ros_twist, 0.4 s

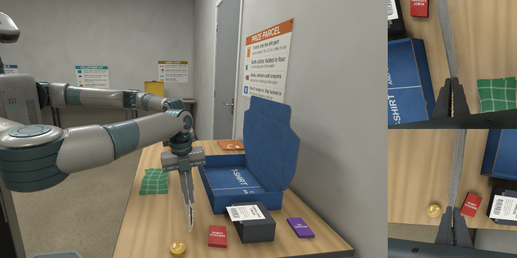R 726 -271 908, 14 1 -99, 99 0 14, 5. L 726 -47 907, 14 0 -99, -99 0 -14, 5. Base. Camera 655 -872 1302, 13 96 -26, 99 -14 1

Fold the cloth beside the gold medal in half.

right_twist: {linear: {x: -0.011, y: 0.002, z: -0.029}, angular: {x: 0.00, y: -0.11, z: 0.00}}
right_gripper: {position: 0.000}
left_twist: {linear: {x: -0.010, y: 0.002, z: -0.029}, angular: {x: 0.01, y: -0.12, z: 0.00}}
left_gripper: {position: 0.000}
cmd_vel: {linear: {x: 0.000, y: 0.000}, angular: {z: 0.000}}
